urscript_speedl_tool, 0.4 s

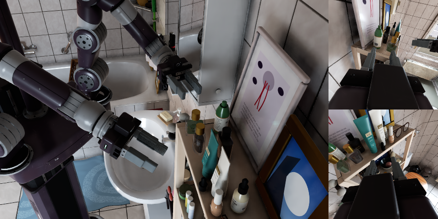R -18 552 466, 85 36 -39, -41 0 -91, 45. L 73 542 701, 45 9 -89, -89 0 -45, 42. Camera 2066, 0 66 75, 100 0 0

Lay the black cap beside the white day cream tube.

speedl(in_tool([0.000, 0.000, 0.001, 0.00, 0.00, 0.00]), a=5) # right
rq_move(134) # right
speedl(in_tool([0.000, -0.001, -0.001, 0.00, 0.00, 0.00]), a=5) # left
rq_move(141) # left
